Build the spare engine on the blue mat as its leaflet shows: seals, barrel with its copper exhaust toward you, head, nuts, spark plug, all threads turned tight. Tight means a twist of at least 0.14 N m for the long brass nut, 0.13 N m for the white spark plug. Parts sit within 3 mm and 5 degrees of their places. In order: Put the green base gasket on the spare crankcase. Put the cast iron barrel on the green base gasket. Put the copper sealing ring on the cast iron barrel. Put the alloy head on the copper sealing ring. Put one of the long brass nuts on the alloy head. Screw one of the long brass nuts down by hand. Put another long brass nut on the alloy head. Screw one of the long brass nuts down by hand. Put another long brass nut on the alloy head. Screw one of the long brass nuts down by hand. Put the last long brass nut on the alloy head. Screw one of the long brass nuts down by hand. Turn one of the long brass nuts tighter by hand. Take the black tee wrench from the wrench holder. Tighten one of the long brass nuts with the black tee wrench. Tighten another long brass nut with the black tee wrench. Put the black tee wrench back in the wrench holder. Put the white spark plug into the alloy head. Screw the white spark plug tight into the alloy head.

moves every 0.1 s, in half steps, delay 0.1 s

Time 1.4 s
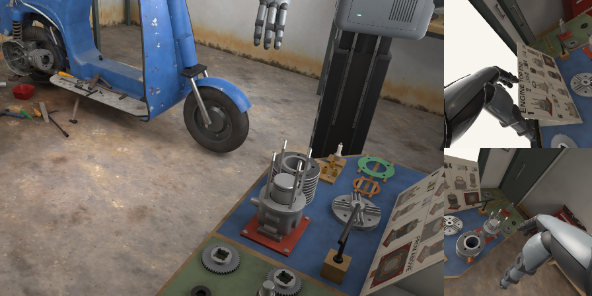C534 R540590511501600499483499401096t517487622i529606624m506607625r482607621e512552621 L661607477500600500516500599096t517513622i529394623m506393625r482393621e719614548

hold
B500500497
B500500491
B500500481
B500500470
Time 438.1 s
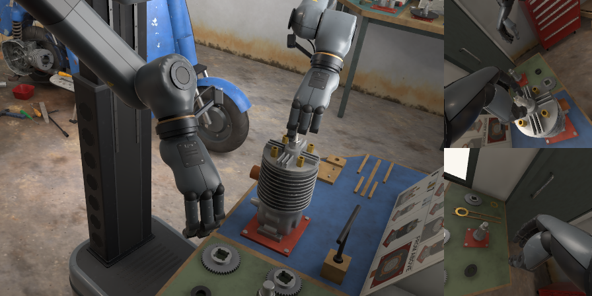C534 R503624385500600501548501412028t517524624i526569625m506569625r485569621e419522415 L553621453499600501519499598011t517473623i525435625m506456575r487460566e568572564

L500498503499388498500
L498498501499384498500
L498498501499382498500
L498498501500380497500
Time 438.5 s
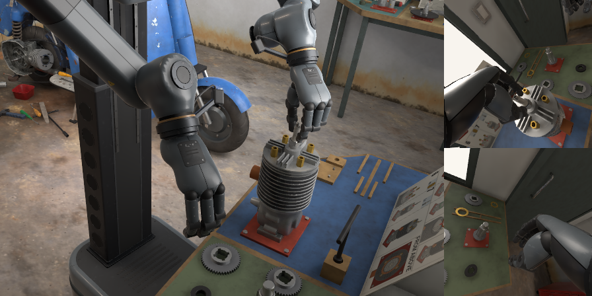C534 R503624386500600501548501412028t517524624i526569625m506569625r485569621e419522415 L553621453498600500438499578011t517473623i525434625m506456575r487460566e556586561

L497498502502380496500t500496499i500504499m500500499
L496498501502412496500t500498500i500502500m500500501
L496500501500456497500t500496500i500503500m500500501
L500500503502486499500i500502501
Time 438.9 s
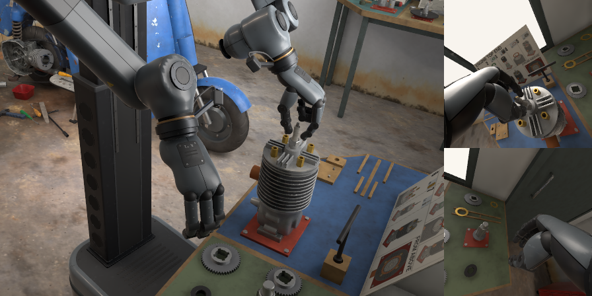C534 R503624385500600501548501412028t517524624i526569625m506569625r485569621e419522415 L552621453499600499403500526008t517471623i525437624m506456575r487460566e544593548

Lt500497500i500503500
L501498502500498500500t500497500i500504500
Lt500497500i500505500m500500499
Lt500501500
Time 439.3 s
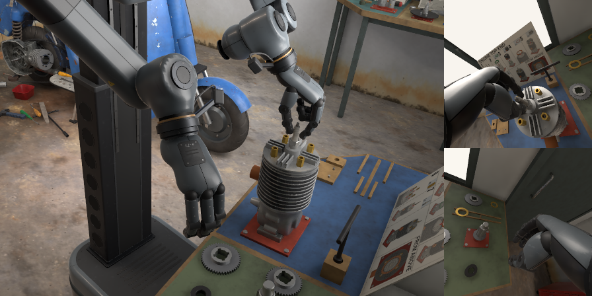C534 R503624386500600501548501412028t517524624i526569625m506569625r485569621e419522415 L552621454499600499403500524003t517468623i525441625m506456575r487460566e544593547

Li500505500
Lt500499500i500502500
Lt500494499i499506498m500500499r500500499
Lt500492498i499507497m500500497r500500497
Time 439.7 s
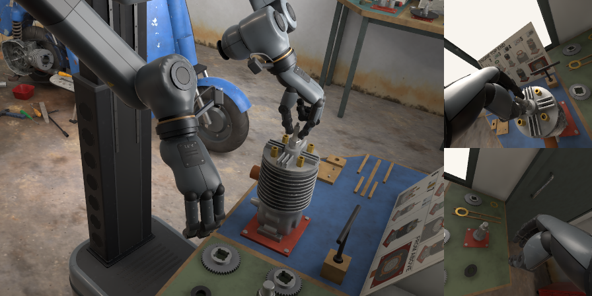C534 R503624385500600501548501412028t517524624i526569625m506569625r485569621e419522415 L552621454499600499403500524002t517468623i524444625m506456574r487460566e544593547

L500502500t501494499i500505498
Lt501494499i500506498m500500497r500500497
Lm500500497r500500497
Lm500500497r500500497
Lm500500497r500500497
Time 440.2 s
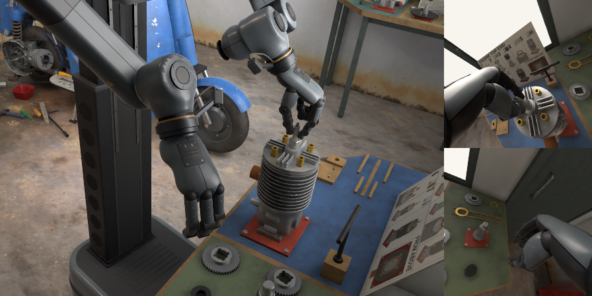C534 R503624386500600501548501412028t517524624i526569625m506569625r485569621e419522415 L552621454500600499403500524000t517467624i524444625m506456570r487460562e544593547

hold
L501502502502504499500t501493498m500500497r500499498
L501502502502518499500t501494498
L503502500502558499500t501493498r500499499e544482545
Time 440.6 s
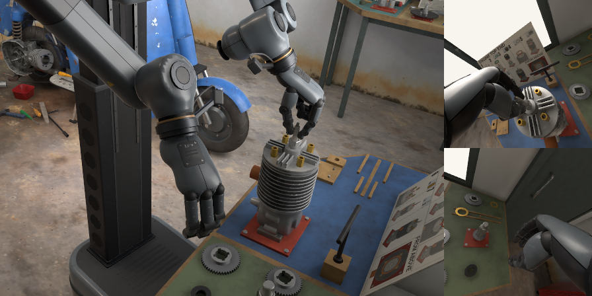C534 R503624385500600501548501412028t517524624i526569625m506569625r485569621e419522415 L552621454500600500404500527000t517467623i524444625m506456567r487459559e545592548

L504502499501598502500t501492498i499508497m500500499r500499499
L504502499500616503500t501491498i499509497m500499498r500499499
L502502499500620503500t501489497i499510496r500499499e566448568
L502502499498618501500t501488496i499512495r500499499
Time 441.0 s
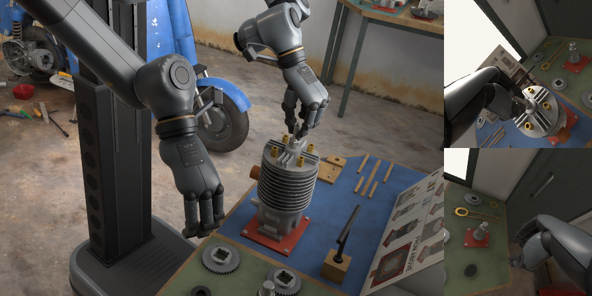C534 R503624386500600501548501412028t517524624i526569625m506569625r485569621e419522415 L552621453500600501445499584000t517466623i524444625m506455564r487458558e559584562

L502504499500616503500i499514494
L502504499500610503500i499513495
L502502499500602503500t502489497
L503502500500600503500
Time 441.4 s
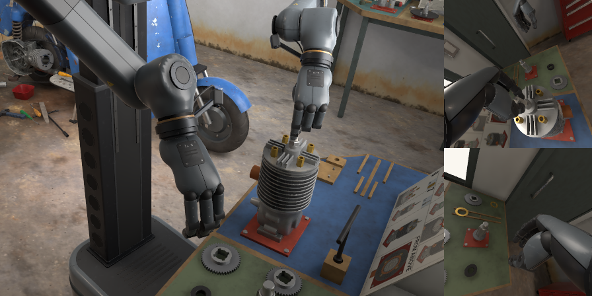C534 R503624385500600501548501412028t517524624i526569625m506569625r485569621e419522415 L552621452501600501527499596000t516465623i524444625m506455564r486457557e570568562

L502502499500602503500
L500502500501606502500
L500502500501612502500
L500502500501620502500t501494498i499508497
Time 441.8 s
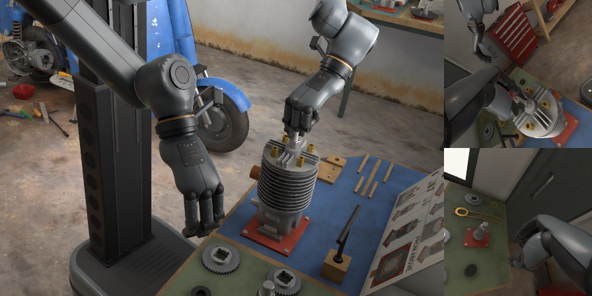C534 R503624386500600501548501412028t517524624i526569625m506569625r485569621e419522415 L552621452501600500587499550000t516465623i524444625m506455564r486457557e569563545

L498502501501620502500t501500500i500501500
L498500501501594502500t500501500i500499500
L500500500503548500500t500502500i500499500
L501500502502490499500t500502500i500499500
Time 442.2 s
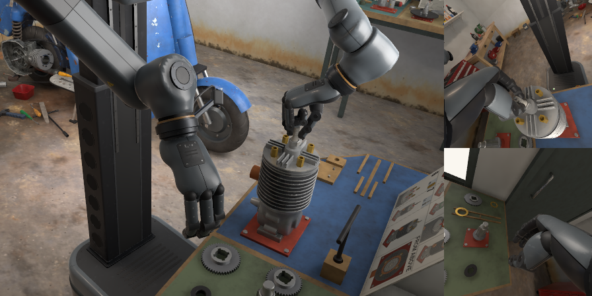C534 R503624385500600501548501412028t517524624i526569625m506569625r485569621e419522415 L551621452499600500597500477002t516467623i524442626m506455564r486457557e561559527

L504500502500434497500t500503500i500498500
L505500504500398497500t500506500i501492499m500501504r500501503e545520596
L504500502500384500500t500505500i501491498m500501507r500502506
L501500502498386501500i501494499m500501507r500502507
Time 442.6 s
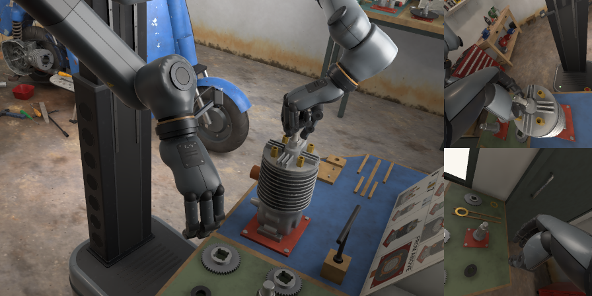C534 R503624386500600501548501412028t517524624i526569625m506569625r485569621e419522415 L552621452501600501595498530008t516471623i525437625m506456566r487458559e568563545

L500500500498392501500i500499500m500500506r500501505
L498500501497396500500m500500504r500501504e498538581
L498498501499398498500m500500503
L498498501497400500500e474556545
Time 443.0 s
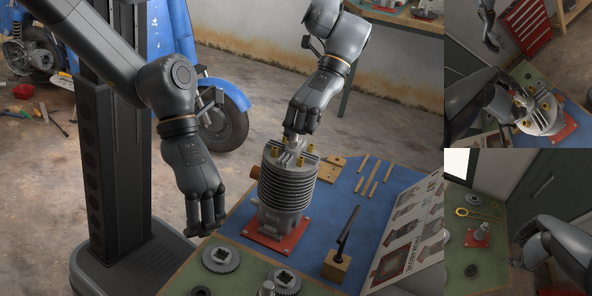C534 R503624385500600501548501413028t517524624i526569625m506569625r485569621e419522415 L553622453500600502543498590012t516473623i525434624m506456574r487460566e569569562

L501498502497396500500
L500498503499388498500
L498498501499382496500
L497498500499380496500
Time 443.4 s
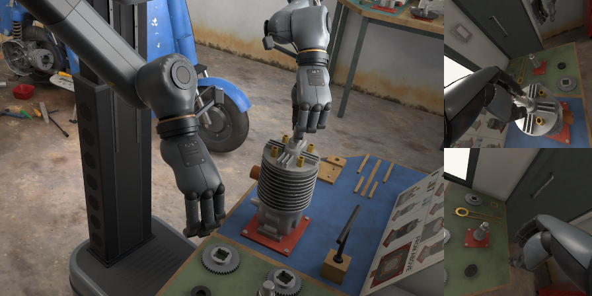C534 R503624386500600501548501412028t517524624i526569625m506569625r485569621e419522415 L553621454499600501465498594012t516473623i525434624m506456575r487460566e559584563

L497498500500380497500t501496500i500503500
L497498502500382497500
L497498502500414497500i500503500
L498498501500460497500t500497500i500504500
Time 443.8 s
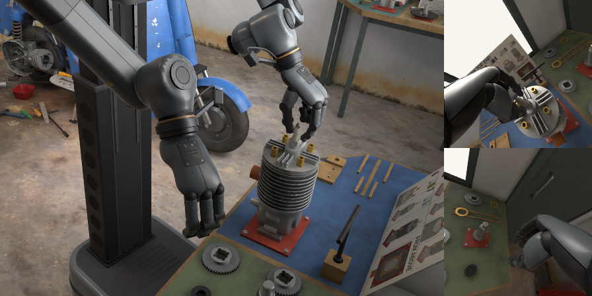C534 R503624385500600501548501412028t517524624i526569625m506569625r485569621e419522415 L552621454499600500406499535007t517470623i525436625m506456575r487460566e545593549

L500498500500488497500
L500500503502496499500t500502500i500504500
L500500503502500499500i500504500
L500500500500506500500i500504500e511494504
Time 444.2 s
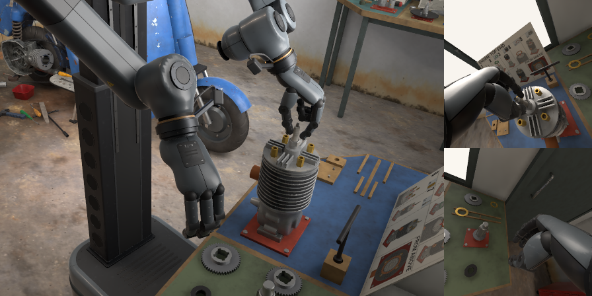C534 R503624386500600501548501412028t517524624i526569625m506569625r485569621e419522415 L552621454500600500403500524005t517470623i525441625m506456575r487460566e543593547

L500500497500540500500i500504500e531486532
L503502498501586502500i500504500
L503502500501612502500i500505500
L501500502498618501500i500503500e567454572
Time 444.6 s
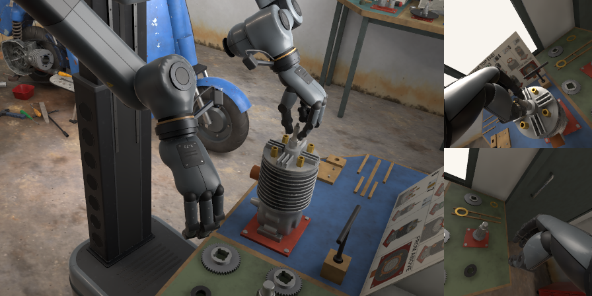C534 R503624385500600501548501412028t517524624i526569625m506569625r485569621e419522415 L553622453500600502422499563004t517471623i524444625m506456575r487460566e553588558

L500500500500618503500t500496499i499504498
L497502500500618503500t500491498i499509495m500500497r500499498
L496502498498612504500t501488497i499514493r500500497
L494500499500604503500m500500497r500500497
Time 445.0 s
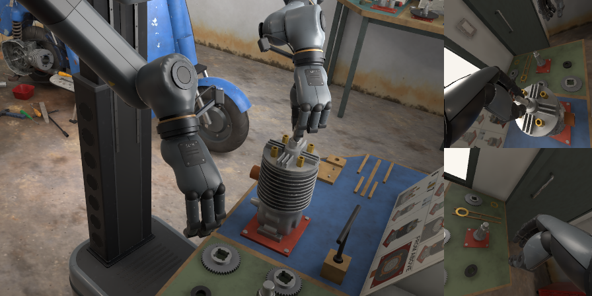C534 R503624385500600501548501412028t517524624i526569625m506569625r485569621e419522415 L553622452501600501500499600000t517466622i524444625m506456573r487460565e566574565

L497500502500600503500i499513495m500500497r500500497
L496498505501602504500m500500497r500500497
L496498505501606504500m500500497r500500497
L495498504501610502500m500500497r500500497
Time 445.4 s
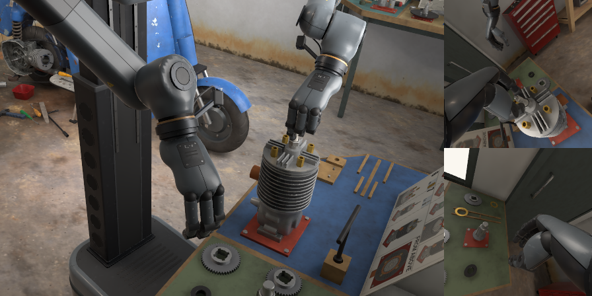C534 R503624385500600501548501412028t517524624i526569625m506569625r485569621e419522415 L552621452501600501569499572000t516465622i524443625m506456569r487460561e570564553

L496498505501616502500t502495499i499511496
L498498507501620502500t501498500i500503499m500500501r500500501
L499498506501610502500t500501500i500499500
L500498507501568502500t500501500i500499500
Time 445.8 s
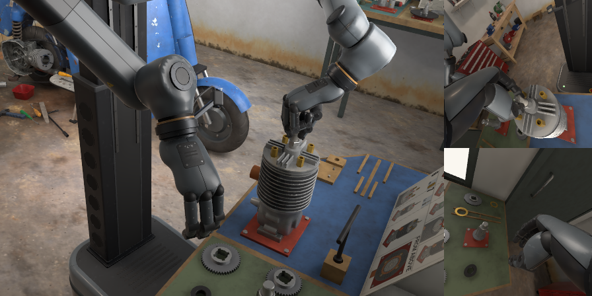C534 R503624385500600501548501412028t517524624i526569625m506569625r485569621e419522415 L551621451501600499600499494000t516465622i524442625m506456568r487460560e562560530

L501498504503512500500t500502500i500499500
L504500502502454499500t500502500i500498500
L504500502500408497500t501506500i501494499m500500501r500500501e542520586
L504500502499388498500t501506501i501492499m500500504r500500503
